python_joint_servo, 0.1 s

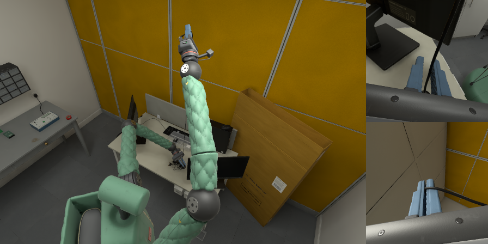R joints 147 -4 -77 60 9 -6 15, 461 442 1458, 15 84 53, 49 40 -78, 2. L joints 18 89 -64 92 1 55 41, 531 627 155, 38 -85 -37, -92 -37 -11, 14. Torso joints 827. Camera 199 -455 1793, 20 69 -69, 97 -25 3
right.servo_j([2.564, -0.071, -1.346, 1.047, 0.165, -0.103, 0.265])
right.gripper.move(0.002)
left.servo_j([0.317, 1.552, -1.123, 1.599, 0.017, 0.960, 0.713])
left.gripper.move(0.014)
torso.move(0.827)

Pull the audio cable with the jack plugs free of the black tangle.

right.servo_j([2.564, -0.072, -1.346, 1.046, 0.165, -0.102, 0.265])
right.gripper.move(0.000)
left.servo_j([0.313, 1.530, -1.124, 1.571, 0.010, 0.967, 0.708])
